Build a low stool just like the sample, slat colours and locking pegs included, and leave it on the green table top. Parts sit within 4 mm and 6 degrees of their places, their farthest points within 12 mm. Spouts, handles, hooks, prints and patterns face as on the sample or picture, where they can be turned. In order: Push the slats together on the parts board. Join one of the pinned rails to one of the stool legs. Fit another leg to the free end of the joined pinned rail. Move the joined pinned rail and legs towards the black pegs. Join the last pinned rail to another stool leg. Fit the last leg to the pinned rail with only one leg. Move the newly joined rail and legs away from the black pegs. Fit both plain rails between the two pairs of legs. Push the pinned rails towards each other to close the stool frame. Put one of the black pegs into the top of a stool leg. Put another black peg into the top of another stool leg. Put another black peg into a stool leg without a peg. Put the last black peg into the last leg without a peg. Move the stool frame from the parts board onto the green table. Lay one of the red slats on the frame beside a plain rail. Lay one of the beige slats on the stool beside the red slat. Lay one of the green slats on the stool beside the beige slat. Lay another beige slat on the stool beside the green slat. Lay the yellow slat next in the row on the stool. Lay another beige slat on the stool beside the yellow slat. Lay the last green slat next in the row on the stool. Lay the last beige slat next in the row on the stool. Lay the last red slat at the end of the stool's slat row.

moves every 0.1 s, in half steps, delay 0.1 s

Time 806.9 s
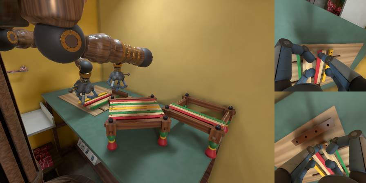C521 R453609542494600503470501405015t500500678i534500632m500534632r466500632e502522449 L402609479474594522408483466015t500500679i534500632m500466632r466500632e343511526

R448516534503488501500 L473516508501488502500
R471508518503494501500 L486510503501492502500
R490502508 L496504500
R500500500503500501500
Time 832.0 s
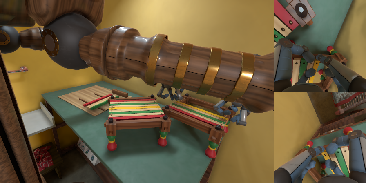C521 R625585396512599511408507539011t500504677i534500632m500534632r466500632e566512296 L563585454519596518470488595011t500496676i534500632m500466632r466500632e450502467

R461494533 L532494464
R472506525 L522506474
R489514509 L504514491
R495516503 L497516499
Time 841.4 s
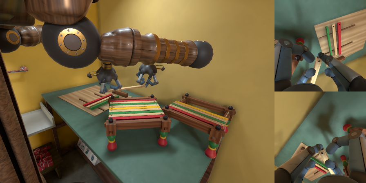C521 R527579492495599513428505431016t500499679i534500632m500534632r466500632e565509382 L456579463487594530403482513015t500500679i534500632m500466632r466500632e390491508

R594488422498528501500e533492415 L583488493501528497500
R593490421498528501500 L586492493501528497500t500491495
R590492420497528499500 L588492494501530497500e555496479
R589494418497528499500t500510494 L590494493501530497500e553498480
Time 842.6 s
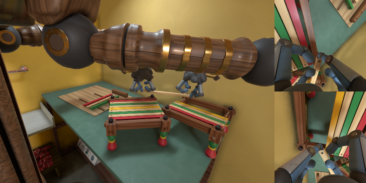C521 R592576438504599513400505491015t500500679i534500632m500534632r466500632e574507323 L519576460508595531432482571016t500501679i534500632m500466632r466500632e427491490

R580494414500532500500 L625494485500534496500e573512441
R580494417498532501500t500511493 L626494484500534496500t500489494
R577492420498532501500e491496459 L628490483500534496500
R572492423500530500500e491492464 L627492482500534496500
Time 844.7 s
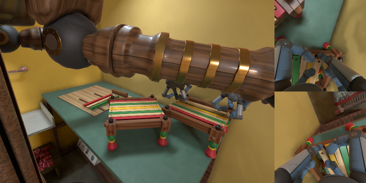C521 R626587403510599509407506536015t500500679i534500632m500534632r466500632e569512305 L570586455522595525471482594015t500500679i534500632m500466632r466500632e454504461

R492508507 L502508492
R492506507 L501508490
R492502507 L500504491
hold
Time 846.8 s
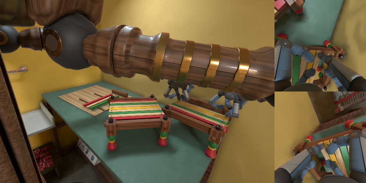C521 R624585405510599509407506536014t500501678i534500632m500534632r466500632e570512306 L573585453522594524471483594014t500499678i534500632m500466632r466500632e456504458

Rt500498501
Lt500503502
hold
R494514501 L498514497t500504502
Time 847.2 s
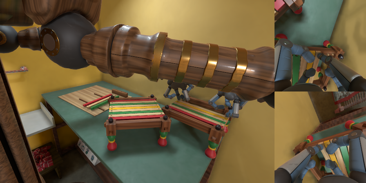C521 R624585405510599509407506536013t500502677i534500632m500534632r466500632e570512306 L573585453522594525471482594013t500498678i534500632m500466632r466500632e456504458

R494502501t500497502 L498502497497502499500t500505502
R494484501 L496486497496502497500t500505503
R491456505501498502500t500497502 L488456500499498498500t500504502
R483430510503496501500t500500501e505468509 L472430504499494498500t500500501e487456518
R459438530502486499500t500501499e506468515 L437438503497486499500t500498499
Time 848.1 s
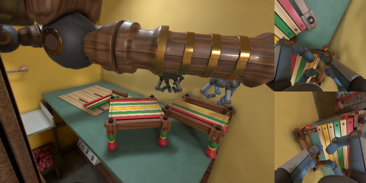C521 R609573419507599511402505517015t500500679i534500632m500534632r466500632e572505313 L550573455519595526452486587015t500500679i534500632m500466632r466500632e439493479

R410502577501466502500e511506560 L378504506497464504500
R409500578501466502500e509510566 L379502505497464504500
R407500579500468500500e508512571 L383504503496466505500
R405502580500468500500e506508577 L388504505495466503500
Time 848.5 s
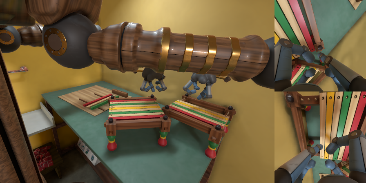C521 R590574437504599512401505491015t500500679i534500632m500534632r466500632e574506327 L524574457511595528431487571015t500500679i534500632m500466632r466500632e425490490

R404504579501468502500e503508576 L393506505495466503500
R404502579501468502500e500506582 L397506505497466504500
R405500576503470501500e497502582 L402504504497466504500
R402500575503470501500 L405504502497468502500
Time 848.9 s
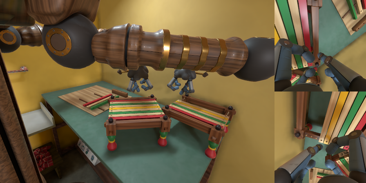C521 R569575456500599513406505466015t500500679i534500632m500534632r466500632e574506344 L501575458504596528415488552015t500500679i534500632m500466632r466500632e413490499

R401500573500470500500 L408504503497468502500
R401500573500470500500e485506596 L411502504497468502500
R400502572503470501500e482502590 L413504505497470502500
R399504570503472501500e476510589 L416508506497470502500
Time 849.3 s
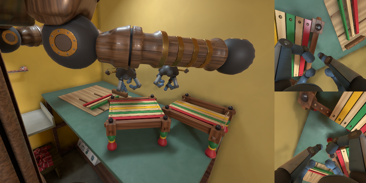C521 R547575473497599512416505445015t500500679i534500632m500534632r466500632e571507364 L481576459498597526405489530015t500500679i534500632m500466632r466500632e400492505

R400508567500472500500e470510594 L421512505497470502500
R398514568500472500500e464514596 L423518506497470502500
R397520566501472502500e461518590 L424522508498470501500
R398524564503474501500e458516585 L429524508497472499500
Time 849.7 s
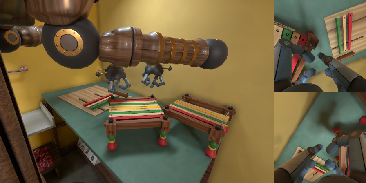C521 R525578488494599511430504428015t500500679i534500632m500534632r466500632e564509385 L463579461492597523401490508015t500500679i534500632m500466632r466500632e387494509

R399530561502474499500e452518586 L431532508497472499500
R400534558502474499500e447522585 L434538509498472501500
R401542557503474501500e441528583 L437544510498474501500
R402548555503476501500e439532575 L441548510497476499500
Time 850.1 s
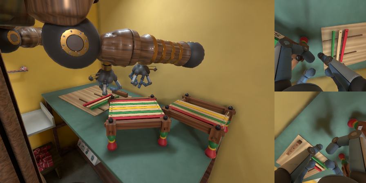C521 R502586502492599510447504416015t500500679i534500632m500534632r466500632e552513404 L448587463488597519401490487015t500500679i534500632m500466632r466500632e374500511

R405554551503476501500e433534574 L444554511497476499500
R405558548503476501500e431536568 L445558512499474498500
R407560547503478501500e425536567 L447560511499476498500
R414556543503480501500e427532559 L453556510500478500500
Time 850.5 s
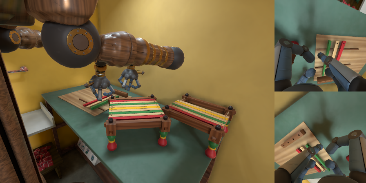C521 R481599514490599508464504407015t500500679i534500632m500534632r466500632e537520419 L436600466486598515406491468015t500500679i534500632m500466632r466500632e361509512

R425548535502482499500 L460548511500482500500
R448532522502486499500 L472534507500488500500
R470518512503492501500 L483518503500492500500
R489506504 L495508498500496500500
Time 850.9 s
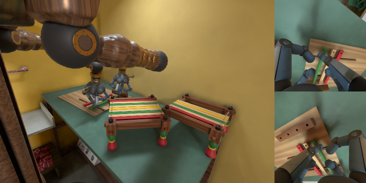C521 R466608522489599507476504403015t500500679i534500632m500534632r466500632e526524427 L428610468484598512410491457015t500500679i534500632m500466632r466500632e353514511

hold
R501498497
hold
R501500497
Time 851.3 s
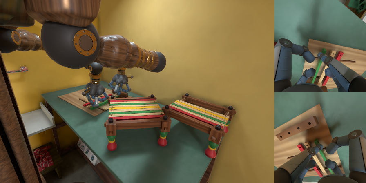C521 R465609522489599508476505403015t500500679i534500632m500534632r466500632e526525427 L427610468484598512411491456015t500500679i534500632m500466632r466500632e353514511

R501510497 L499506498
R503522498 L502516499
R503530498 L502522499501500502500
R501532497 L499524498
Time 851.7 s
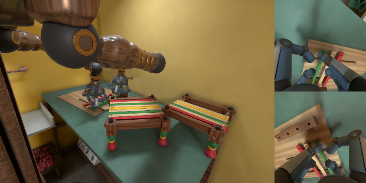C521 R466612522489599508476505403015t500500679i534500632m500534632r466500632e525527427 L427613468484598512411491456015t500500679i534500632m500466632r466500632e353516511

R501528497e490512503 L499524498
R499520498 L499520498
R496510500 L496510500
R494502501 L493500504
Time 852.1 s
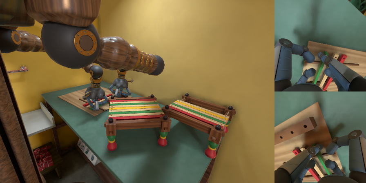C521 R465618522488599508476505403015t500500679i534500632m500534632r466500632e524529427 L427618468483598512411490456015t500500679i534500632m500466632r466500632e353519511

R495494503 L493494504
R495490503 L494492501
R494488501 L494490501
R492488502 L495488503
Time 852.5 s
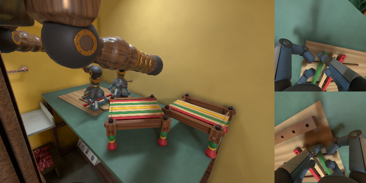C521 R464618524489599508476505403015t500500679i534500632m500534632r466500632e522529428 L425617470484598512411491456015t500500679i534500632m500466632r466500632e351518511

R493488504 L493488504
R493488504 L493488504e494486501
R492488502 L493490504e494486501
R490490503 L490492503
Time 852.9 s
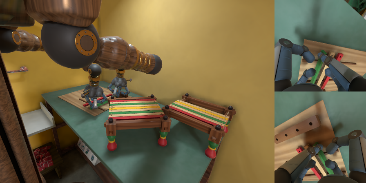C521 R462615525489599508476505403015t500500679i534500632m500534632r466500632e521528430 L424615471484598512411491456015t500500679i534500632m500466632r466500632e349515511

R490488506 L489490504
R491488509 L488488502501500502500
R500486521 L479488491506502510500
R509486532 L471488477511506519500
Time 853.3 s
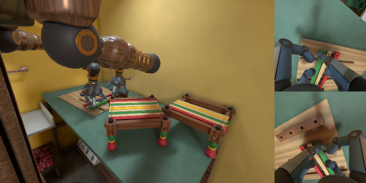C521 R460613527489599508476505403015t500500679i534500632m500534632r466500632e518526432 L421613472482598513411490456015t500500679i534500632m500466632r466500632e348513511

R514488533500498500500 L475490472512506521500
R513492527 L482492476510504517500
R505494513 L489494485506504510500
R499496503
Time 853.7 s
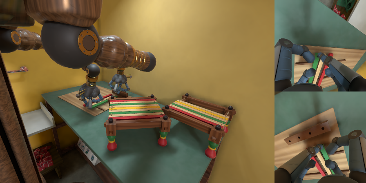C521 R463611534488599507477504403015t500500679i534500632m500534632r466500632e513525435 L415611468471593521411481459015t500500679i534500632m500466632r466500632e358512512

hold
hold
L501500497
hold
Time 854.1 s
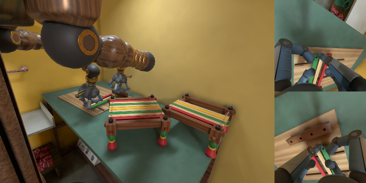C521 R463611535489599507477505403015t500500679i534500632m500534632r466500632e513525435 L415611468470593522411481459015t500500679i534500632m500466632r466500632e358512512

L500500496
hold
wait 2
R498506497e490500506 L499508498
R495516498 L497518499
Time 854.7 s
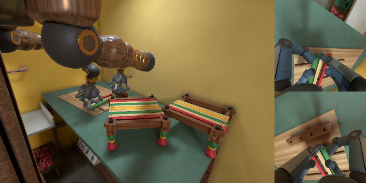C521 R462612535488599507477505403015t500500679i534500632m500534632r466500632e513525435 L414612467470593522411480459015t500500679i534500632m500466632r466500632e358513512

R496526500 L496528500
R497532499502498499500 L497534502502498499500e501518497
R498528497 L498530501e503512498
R498520497 L502520499
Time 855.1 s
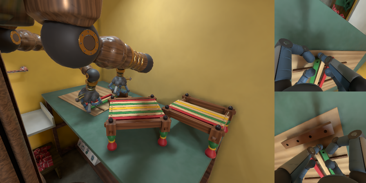C521 R461619535489599508478505403015t500500679i534500632m500534632r466500632e510528435 L414619468470593522411481458015t500500679i534500632m500466632r466500632e359516511

R496510493 L503508501
R493502488 L506502506
R492496486 L509498509
R494498485 L509498509
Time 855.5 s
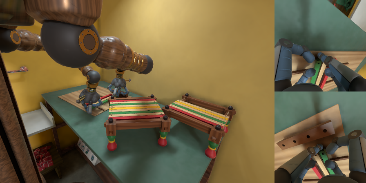C521 R460620534489599508478505403015t500500679i534500632m500534632r466500632e511529435 L415620470470593522411481458015t500500679i534500632m500466632r466500632e359516511

R496498489 L508498507
R495498491 L505498504t500501500
Rt500502499 Lt500498499
Rt500503498 Lt500498499
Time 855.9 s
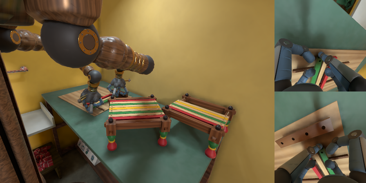C521 R459620532489599508478506403018t500497680i534500632m500534632r466500632e512530434 L416620471470593522411481458019t500504681i534500632m500466632r466500632e359516511

Rt500504498 Lt500496497
Lt500496498
R497496495t500505497 L500496500t500494497
R499484494 L503484501t500494496
R503468494498502501500t500506497 L504468500500502500500t500493496
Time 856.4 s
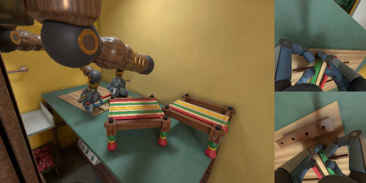C521 R459619532489599508478506403018t500497680i534500632m500534632r466500632e512529434 L416620471470593522411481458019t500504681i534500632m500466632r466500632e359515511

R521448484498506501500t500507496e527474492 L513450495500506500500t500493496
R543436471501510502500t500508496e555470479 L526436493500510500500t500493496
R571432458501516502500e574470464 L540432489503516501500
R590434448498520501500t500508495e582472450 L552434487503522501500t500492495
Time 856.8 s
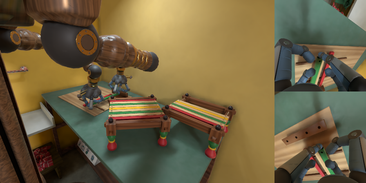C521 R467608529489599509472506404018t500497680i534500632m500534632r466500632e525523428 L419608470471593523409481464017t500502680i534500632m500466632r466500632e363508512

R597434444498522501500t500509495e580474446 L558434488501522502500
R594436443498522501500t500509495e575474442 L559434490500522500500t500492496
R593438441497522502500t500509495e571474438 L559438490502524499500t500492496
R594442438497522502500e567474435 L560442489502524499500
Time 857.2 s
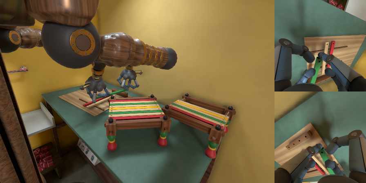C521 R488594518491599512456507411017t500498680i534500632m500534632r466500632e543516414 L431594467475593528404481480017t500502680i534500632m500466632r466500632e374499511

R596446435498524501500t500510494e563474433 L563448490500524500500t500491495
R598452434498524501500e559480428 L567452493500526500500t500491495
R597460432498524501500t500510494e553482427 L571458492502526499500
R598466429498526501500e550486422 L574466493502526499500
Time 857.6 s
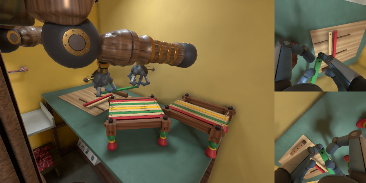C521 R511583504493599513440506420016t500499679i534500632m500534632r466500632e558511396 L445584465481593532402480498016t500501679i534500632m500466632r466500632e385493509

R597472428498526501500t500510494e544490423 L577472494502526499500t500491494
R596478426497526502500e540490420 L579476495501528497500t500490494
R598484425497526502500e535492419 L582482495501528497500e549486482
R595488424498526501500e531498416 L583488497501528497500
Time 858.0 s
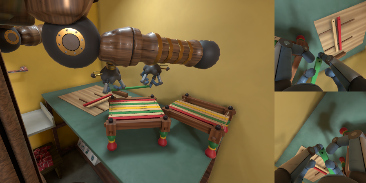C521 R534578489495599514425506434016t500499679i534500632m500534632r466500632e568508376 L462578464487593535404480518016t500501679i534500632m500466632r466500632e397489505

R595490424498528501500e525502417 L586490498501528497500t500490494
R594494422497528499500e521502422 L589494496501528497500
R591496422497528499500t500511494e517502420 L592494497501530497500t500489493
R590496420498528501500e513502422 L595494498501530497500
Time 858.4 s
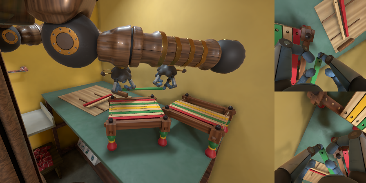C521 R557577472499599514413506452016t500499679i534500632m500534632r466500632e573508356 L481577463494593537410479538016t500501679i534500632m500466632r466500632e408488501

R590494420500528500500t500511493e510496423 L599492497500530496500
R588496419500530500500t500511493e506498425 L603496495500532496500
R588494419498530501500t500511493e502502430 L607494495500532496500
R588492419498530501500e500502434 L610494496500532496500
